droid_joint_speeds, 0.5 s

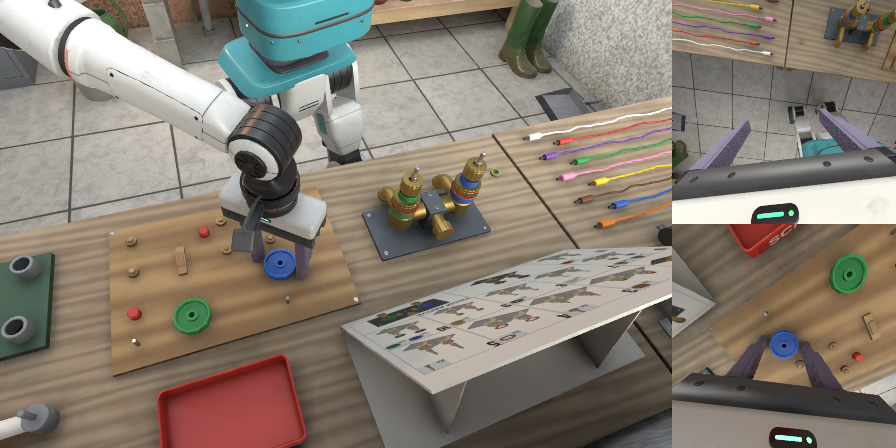R joints 100 55 -113 91 -84 76 -89, 493 -335 873, 0 0 -100, -83 -56 0, 66. L joints 144 50 -106 108 131 -104 59, 341 228 1179, 0 0 -100, 0 -100 0, 128. Torso joints 355. Base. Camera 771 -459 1429, -43 36 -83, 57 82 6

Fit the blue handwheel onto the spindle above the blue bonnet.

[0.00, 0.00, 0.00, -0.01, 0.00, 0.00, -0.01, 0.80, 0.00, 0.00, 0.00, 0.00, 0.00, 0.00, 0.00, 0.00, 0.000, 0.000, 0.000, 0.000]
